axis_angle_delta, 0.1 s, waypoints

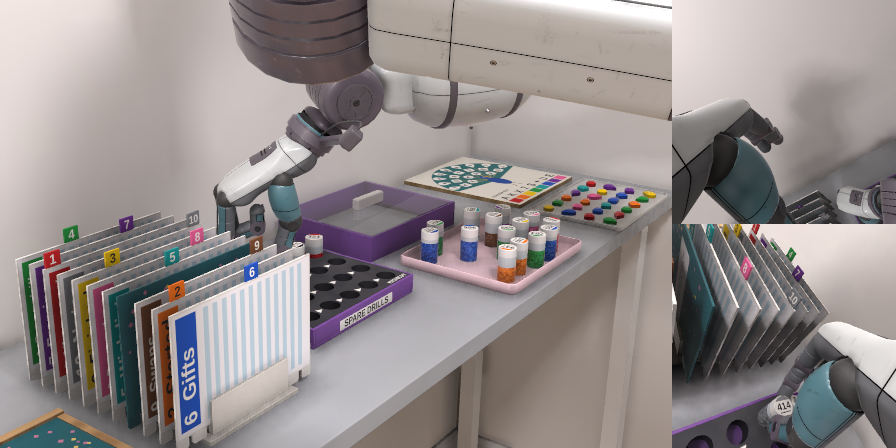R 872 27 879, 0 -1 -100, 76 65 0, 10, tips 22 36 153, 24 76 154, 9 56 79. L 831 66 1325, 0 0 -100, -100 0 0, 119, tips 22 14 152, 30 -130 154, 6 -130 154. Camera 145 890 1325, 54 -78 -33, -82 -57 0

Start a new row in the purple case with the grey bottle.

right position: 0.1 0.1 -0.3; rotation: 0.94 -0.33 -0.03 0.5; gripper: 0.0; thumb: 0.1 1.6 -0.5; index: 0.2 -1.5 -0.5; middle: 0.0 0.0 0.0
left position: 0.0 0.0 0.0
